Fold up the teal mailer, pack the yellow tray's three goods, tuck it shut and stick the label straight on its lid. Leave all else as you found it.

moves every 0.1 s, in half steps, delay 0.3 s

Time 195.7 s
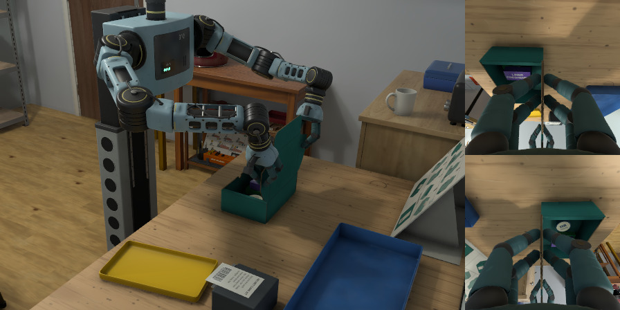C525 R527656555519591536412499548000t519491631i519507632m481507632r481489631e440602541 L561656616479591465587502452000t519508631i519492631m481492631r481509631e533611701

Rm500485492r500516493 Li500517491
R495498503500510500500i500484492 L493498503498490498500
R488498508498528498500i500485492 L485498505499472496500
R481498513497550495500t500509496 L476498508497450495500
R472498517495570493500 L468498510495430493500
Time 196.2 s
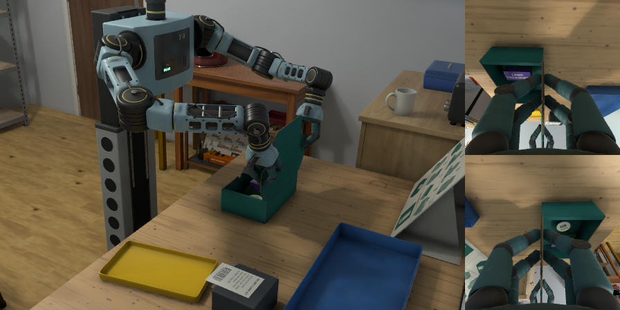C525 R527656555519591536413499549000t519492630i519506631m481505631r481492631e440602541 L561656616479591465588502452000t519507631i519494631m481494631r481508631e533611701

R471498523498582491500 L462500509493418493500
R472500527500588492500 L460500505493410495500
R476500530502592490500 L461502501491408496500
R482502531502592490500i500487494r500513494 L464502497490408498500
R486502532504592491500 L465502493490408498500
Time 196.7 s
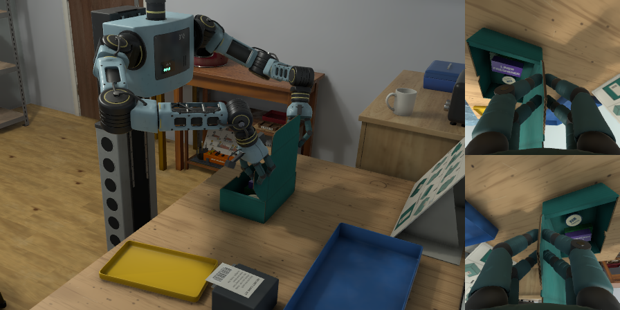C525 R523656557535591522440503580000t519491630i519505630m481506631r481493630e429602537 L556656618500591459600496491000t518507631i519494631m481494631r481508631e531615711

R489502535504592491500 L467504490488408498500
R494502533506592489500 L468504486488408498500
R498502534506592489500 L472504485486408497500
R498506534505586485500e541534522 L470506484485414495500
R492510533500576478500 L469510490480424488500
